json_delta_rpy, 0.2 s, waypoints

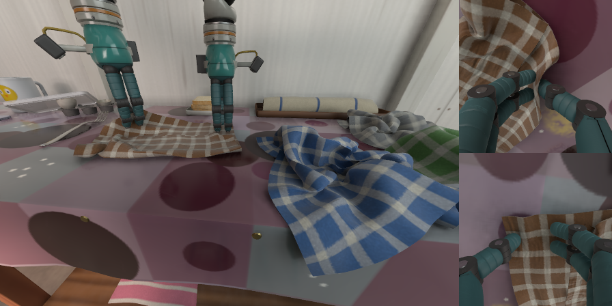R 530 61 817, 0 -1 -100, -98 -17 0, 32, tips 0 -25 146, 12 24 147, -12 24 147. L 474 243 837, 0 0 -100, 68 74 0, 0, tips 0 8 146, 12 -7 147, -12 -8 147. Base. Head 6 29. Camera 184 9 925, 87 9 -48, 10 -99 0

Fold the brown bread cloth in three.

{"right": {"position": {"x": -4.5, "y": -1.2, "z": -3.2}, "rotation": {"roll": 0.0, "pitch": 0.1, "yaw": 0.0}, "grip": 0.13, "thumb": {"thumb_x": 0.0, "thumb_y": 8.7, "thumb_z": -0.2}, "index": {"index_x": 0.0, "index_y": -7.4, "index_z": -0.2}, "middle": {"middle_x": 0.0, "middle_y": -8.4, "middle_z": -0.2}}, "left": {"position": {"x": 0.9, "y": -0.1, "z": -1.0}, "rotation": {"roll": 0.0, "pitch": -0.2, "yaw": -0.1}, "thumb": {"thumb_x": 0.0, "thumb_y": -34.4, "thumb_z": -23.9}, "index": {"index_x": 0.0, "index_y": 28.1, "index_z": -16.0}, "middle": {"middle_x": 0.0, "middle_y": 27.9, "middle_z": -15.8}}, "base": {"forward": -0.1, "left": 0.0, "turn_left": 0.0}, "head": {"pan": 0.1, "tilt": 0.0}}
